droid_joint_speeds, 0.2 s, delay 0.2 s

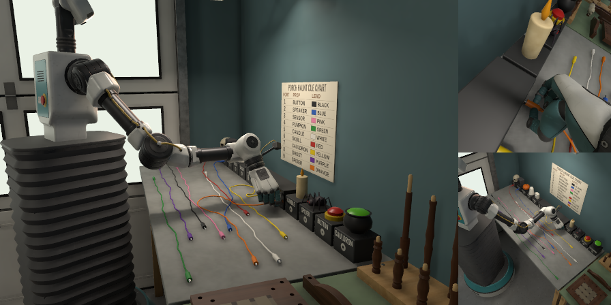R joints 20 38 67 6 -82 105, 434 -619 12, 27 6 -96, -36 -92 -16, 1, tips 17 35 106, 19 56 107, 7 45 63, -10 43 56, -22 42 50. Torso joints 327. Base. Camera -432 -1365 419, 66 73 -19, 74 -67 -2

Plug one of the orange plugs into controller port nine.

[0.00, 0.00, 0.00, 0.00, 0.00, 0.00, 1.00, 0.003, 0.011, -0.008, 0.003, -0.010, -0.009, 0.000, 0.000, 0.000, 0.000, 0.000, 0.000, 0.000, 0.000, 0.000, 0.000, 0.000, 0.000, 0.00]
